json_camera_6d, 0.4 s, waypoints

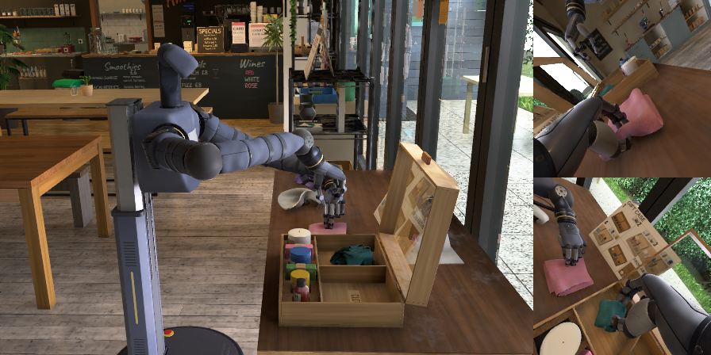R 185 67 1586, 3 96 30, 89 -15 42, 27, tips 15 26 124, 23 68 125, 6 67 125, -10 40 66, -22 40 59. L 218 167 1855, -2 99 -10, 9 10 99, 17, tips 15 -28 124, 24 -62 125, 6 -60 126, -10 -40 66, -22 -39 59. Base. Camera 743, -2 -95 -30
{"right": {"position": [0.185, 0.067, 1.586], "rotation": [-0.450, -0.253, 0.857, 0.893, -0.154, 0.423], "gripper": 0.027, "thumb": [0.015, 0.026, 0.124], "index": [0.023, 0.068, 0.125], "middle": [0.006, 0.067, 0.125], "ring": [-0.010, 0.040, 0.066], "little": [-0.022, 0.040, 0.059]}, "left": {"position": [0.218, 0.167, 1.855], "rotation": [-0.996, -0.012, 0.089, 0.087, 0.101, 0.991], "gripper": 0.017, "thumb": [0.015, -0.028, 0.124], "index": [0.024, -0.062, 0.125], "middle": [0.006, -0.060, 0.126], "ring": [-0.010, -0.040, 0.066], "little": [-0.022, -0.039, 0.059]}, "base": [0.000, 0.000, 0.000]}

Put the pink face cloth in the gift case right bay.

{"right": {"position": [0.185, 0.067, 1.586], "rotation": [-0.450, -0.253, 0.857, 0.893, -0.154, 0.423], "gripper": 0.027, "thumb": [0.015, 0.026, 0.124], "index": [0.024, 0.068, 0.125], "middle": [0.006, 0.067, 0.125], "ring": [-0.010, 0.040, 0.066], "little": [-0.022, 0.040, 0.059]}, "left": {"position": [0.218, 0.167, 1.851], "rotation": [-0.996, -0.010, 0.090, 0.089, 0.071, 0.993], "gripper": 0.000, "thumb": [0.015, -0.037, 0.125], "index": [0.024, -0.054, 0.126], "middle": [0.007, -0.051, 0.125], "ring": [-0.010, -0.040, 0.067], "little": [-0.021, -0.039, 0.059]}, "base": [0.000, 0.000, 0.000]}
